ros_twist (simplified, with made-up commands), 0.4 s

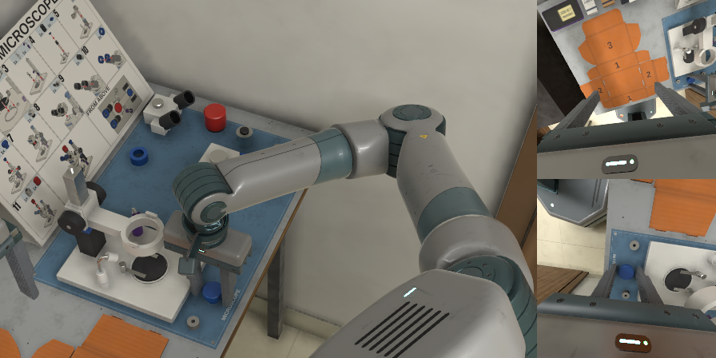R 499 -291 825, 0 0 -100, 98 18 0, 45. L 589 32 1092, 0 0 -100, 0 -100 0, 128. Base. Camera 31 258 1969, 35 -54 -77, -84 -55 0

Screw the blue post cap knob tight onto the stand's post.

right_twist: {linear: {x: 0.001, y: -0.001, z: -0.001}, angular: {x: 0.01, y: 0.01, z: 0.00}}
right_gripper: {position: 0.000}
left_twist: {linear: {x: 0.000, y: 0.000, z: 0.000}, angular: {x: 0.00, y: 0.00, z: 0.00}}
left_gripper: {position: 0.128}
cmd_vel: {linear: {x: 0.000, y: 0.000}, angular: {z: 0.000}}
